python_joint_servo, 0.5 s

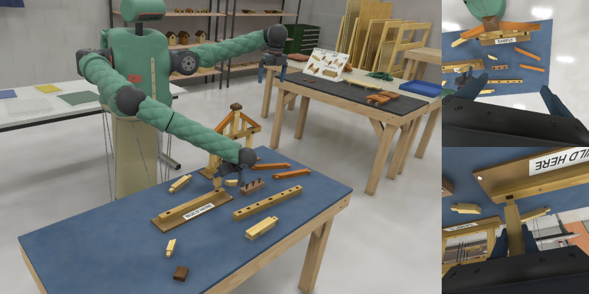R joints 90 -7 -117 63 -46 98 43, 686 224 874, -67 -23 -71, 33 -94 0, 27. L joints 8 105 10 121 112 -97 33, 530 530 1252, 0 0 -100, 0 100 0, 110. Torso joints 690. Base. Camera 1867 -348 1651, -81 39 -44, 40 91 8
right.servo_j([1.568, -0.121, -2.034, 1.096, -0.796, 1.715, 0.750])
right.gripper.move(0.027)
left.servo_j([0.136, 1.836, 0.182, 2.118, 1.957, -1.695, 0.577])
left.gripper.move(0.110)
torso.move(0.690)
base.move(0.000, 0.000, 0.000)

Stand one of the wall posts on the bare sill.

right.servo_j([1.565, -0.121, -2.035, 1.094, -0.801, 1.711, 0.746])
right.gripper.move(0.000)
left.servo_j([0.137, 1.835, 0.181, 2.118, 1.956, -1.696, 0.577])
